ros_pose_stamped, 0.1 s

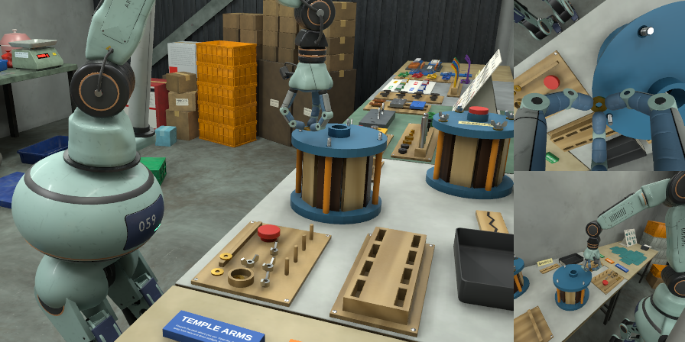R 371 194 212, 0 -2 -100, 87 50 -1, 17, tips 0 -17 132, 15 8 133, -14 8 134. Base. Camera 698 -905 516, -36 87 -33, 92 38 0
pose: {position: {x: 0.3708, y: 0.1938, z: 0.2122}, orientation: {x: 0.500, y: 0.866, z: -0.009, w: 0.003}}
gripper: {position: 0.0172}
thumb: {thumb_x: 0.0000, thumb_y: -0.0172, thumb_z: 0.1324}
index: {index_x: 0.0146, index_y: 0.0082, index_z: 0.1332}
middle: {middle_x: -0.0138, middle_y: 0.0077, middle_z: 0.1335}
base: {forward: 0.0000, left: 0.0000, turn_left: 0.000}

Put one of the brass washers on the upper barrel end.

pose: {position: {x: 0.3858, y: 0.2514, z: 0.2317}, orientation: {x: 0.499, y: 0.866, z: -0.006, w: 0.001}}
gripper: {position: 0.0026}
thumb: {thumb_x: 0.0000, thumb_y: -0.0102, thumb_z: 0.1276}
index: {index_x: 0.0025, index_y: 0.0023, index_z: 0.1244}
middle: {middle_x: -0.0019, middle_y: 0.0007, middle_z: 0.1239}
